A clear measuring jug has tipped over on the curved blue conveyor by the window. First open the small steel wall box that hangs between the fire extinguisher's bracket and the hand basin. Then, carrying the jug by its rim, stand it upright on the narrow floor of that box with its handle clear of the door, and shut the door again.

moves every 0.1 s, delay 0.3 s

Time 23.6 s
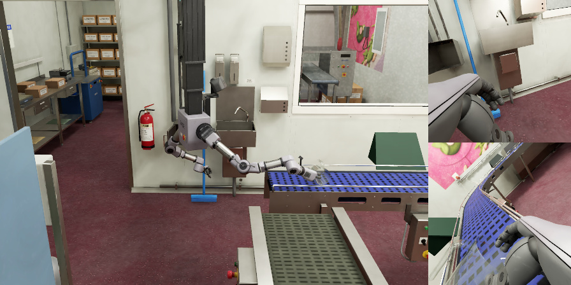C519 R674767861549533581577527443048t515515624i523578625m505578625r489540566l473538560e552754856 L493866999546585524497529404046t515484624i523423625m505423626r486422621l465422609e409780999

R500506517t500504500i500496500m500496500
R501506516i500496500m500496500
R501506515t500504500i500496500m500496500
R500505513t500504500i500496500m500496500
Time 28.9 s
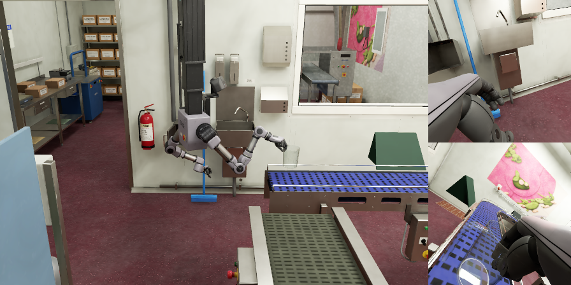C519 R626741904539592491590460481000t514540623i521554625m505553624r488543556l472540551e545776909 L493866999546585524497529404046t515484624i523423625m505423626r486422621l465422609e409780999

B504504511
Rt505532483 B506507517
B509509524
B511511529
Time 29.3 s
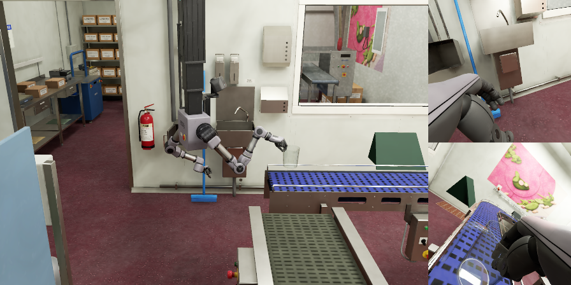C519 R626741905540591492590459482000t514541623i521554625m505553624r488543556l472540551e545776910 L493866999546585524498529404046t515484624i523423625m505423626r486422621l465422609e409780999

B513514534
B515516540
B516518545
B518520550
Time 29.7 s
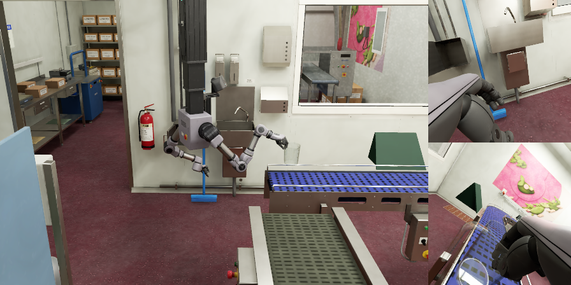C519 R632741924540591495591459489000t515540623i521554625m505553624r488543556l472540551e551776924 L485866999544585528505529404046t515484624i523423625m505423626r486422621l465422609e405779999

B520522555
B521523560
B522525563
B524528568
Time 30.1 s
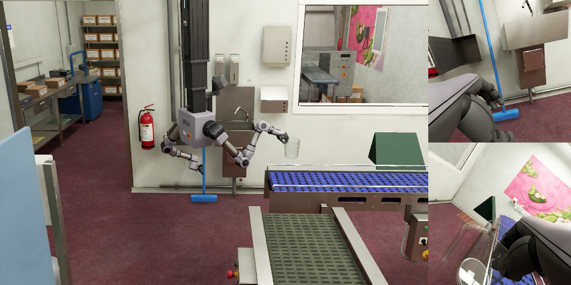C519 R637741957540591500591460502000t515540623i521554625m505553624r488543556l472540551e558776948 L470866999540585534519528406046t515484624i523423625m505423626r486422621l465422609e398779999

B526529571
B526530574
B527531577
B528532580
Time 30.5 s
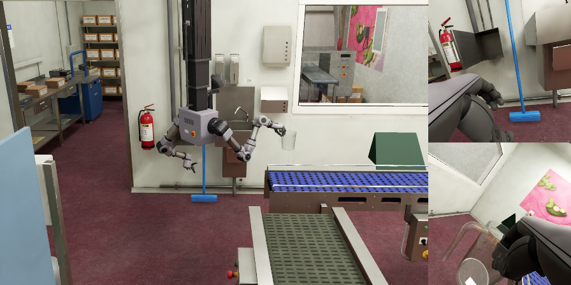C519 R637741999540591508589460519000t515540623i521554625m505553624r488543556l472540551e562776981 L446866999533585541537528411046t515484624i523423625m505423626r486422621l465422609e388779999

B529533582
B529534584
B530535585
B530536587
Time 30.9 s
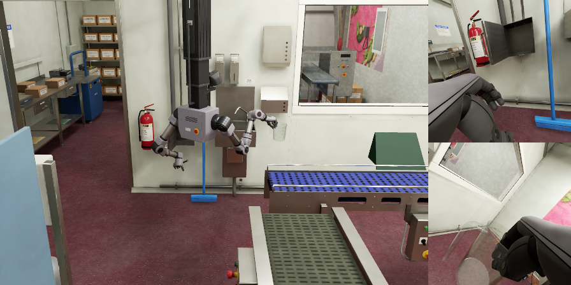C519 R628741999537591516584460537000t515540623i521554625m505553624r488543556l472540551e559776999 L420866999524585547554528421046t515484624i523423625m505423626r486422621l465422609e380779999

B531536589
B530536588
B530535587
Rt505531483m500484490 B530535585
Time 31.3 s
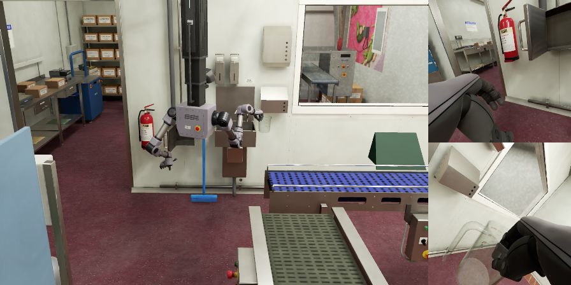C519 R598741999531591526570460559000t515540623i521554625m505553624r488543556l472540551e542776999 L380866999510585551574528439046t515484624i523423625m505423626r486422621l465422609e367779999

B530535586
B530535585
B528533581
B528532580
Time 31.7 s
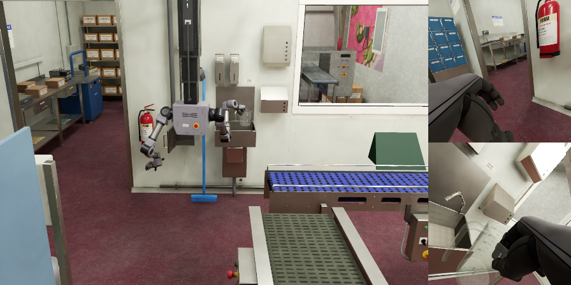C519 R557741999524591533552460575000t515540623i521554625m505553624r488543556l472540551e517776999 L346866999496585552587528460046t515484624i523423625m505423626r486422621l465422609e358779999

B527532578
B526530574
B525529571
B524526567
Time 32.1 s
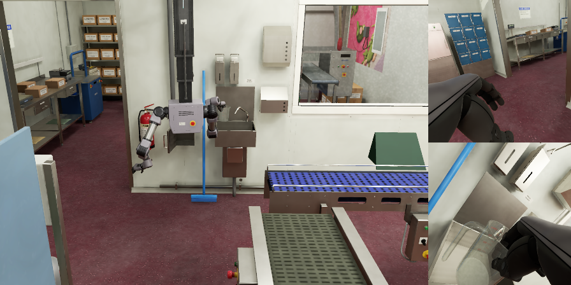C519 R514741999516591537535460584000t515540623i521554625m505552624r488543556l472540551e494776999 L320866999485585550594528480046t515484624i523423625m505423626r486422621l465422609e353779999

B523525563
B521524559
B519522554
B518520550
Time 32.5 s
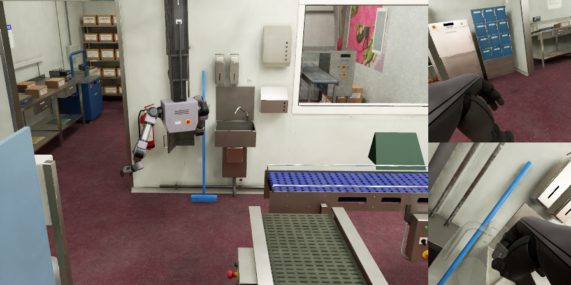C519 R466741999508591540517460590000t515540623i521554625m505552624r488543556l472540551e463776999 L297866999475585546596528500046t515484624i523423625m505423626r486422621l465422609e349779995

B517517545
B514515539
B512513534
B510511528
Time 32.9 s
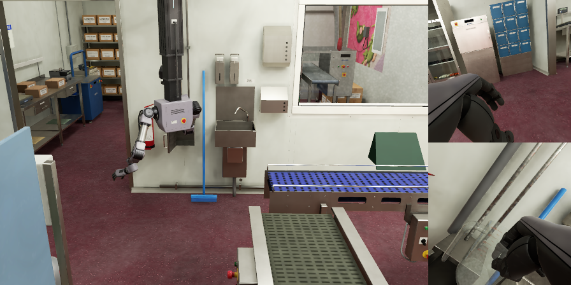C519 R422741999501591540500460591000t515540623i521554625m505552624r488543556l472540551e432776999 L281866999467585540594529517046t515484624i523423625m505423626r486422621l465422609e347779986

B508508522
B506506516
B504504510
hold
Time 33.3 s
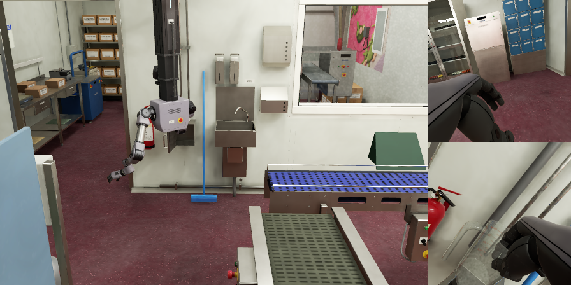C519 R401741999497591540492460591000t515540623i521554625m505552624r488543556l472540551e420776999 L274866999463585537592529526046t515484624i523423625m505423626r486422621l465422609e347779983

hold
Rt505530484
hold
hold
